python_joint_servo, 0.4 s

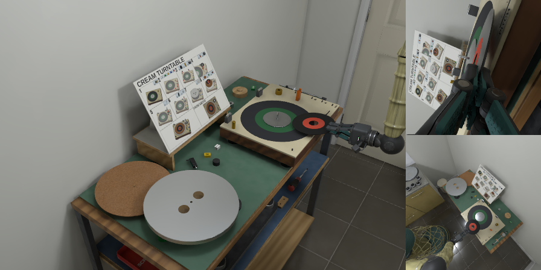R joints 123 29 -8 130 -24 90 77, 680 -397 122, 99 -5 -12, -12 0 -99, 1. Torso joints 718. Base. Camera 414 934 1042, 45 -66 -60, -83 -55 -1
arm.servo_j([2.145, 0.500, -0.132, 2.275, -0.415, 1.577, 1.349])
arm.gripper.move(0.001)
torso.move(0.718)
base.move(0.000, 0.000, 0.000)

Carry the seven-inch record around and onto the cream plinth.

arm.servo_j([2.124, 0.494, -0.129, 2.266, -0.415, 1.589, 1.355])
arm.gripper.move(0.000)
